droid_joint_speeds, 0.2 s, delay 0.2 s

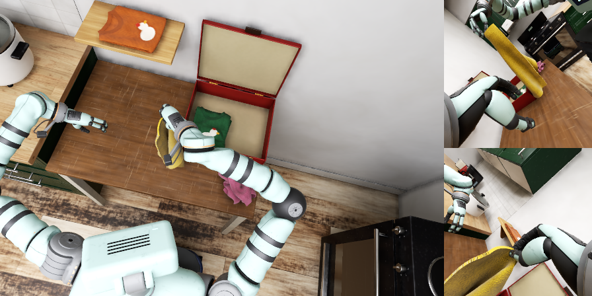R joints 118 49 -62 100 92 -65 66, 504 77 1258, 33 33 -88, 63 62 47, 0, tips 16 38 102, 17 46 105, 4 45 104. L joints 49 88 -24 90 164 -88 -36, 484 336 1062, 8 -28 -96, -24 92 -29, 52, tips 12 -7 105, 18 -72 105, 3 -72 105. Torso joints 212. Base. Camera 119 -89 2036, 40 -2 -92, 23 -97 12

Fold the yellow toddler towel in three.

[0.00, 0.00, 0.00, 0.00, 0.00, 0.00, 0.00, 1.00, 0.000, 0.000, 0.000, 0.000, 0.000, 0.000, 0.000, 0.000, 0.000, 0.00, 0.00, 0.00, 0.00, 0.00, 0.00, 0.00, 0.35, 0.000, 0.000, 0.000, 0.000, 0.000, 0.000, 0.000, 0.000, 0.000, 0.000, 0.000, 0.000, 0.00]
